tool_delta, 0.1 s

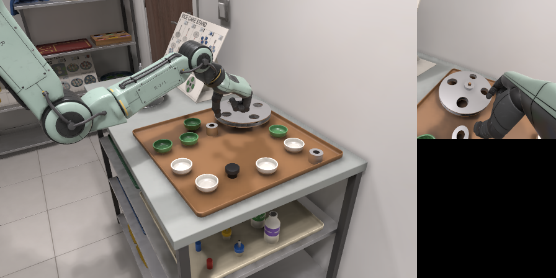R 56 471 958, -6 96 27, 95 -3 31, 42, tips 20 14 149, 19 98 150, 8 53 90, -13 49 80. Base. Camera 562, -2 51 86, 100 3 0

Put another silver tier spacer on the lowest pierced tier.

R459532490498502505501t500499500i500500500m500500500r500500499 B500500500
